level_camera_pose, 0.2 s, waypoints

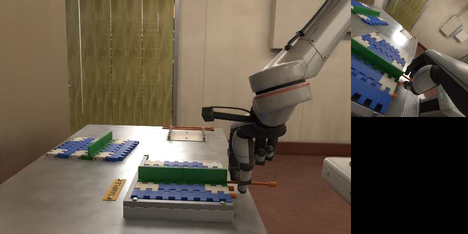R 155 277 698, 1 98 18, 4 -18 98, 20, tips 21 46 176, 33 87 177, 9 87 177, -14 57 94, -30 56 85. Base. Camera 315, 0 19 98, 100 -2 0
R539569425501598518504482598020t500500500i500500500m500500500r500500500l500500500 B500500500

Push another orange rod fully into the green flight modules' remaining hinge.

R545569424500598519503481598020
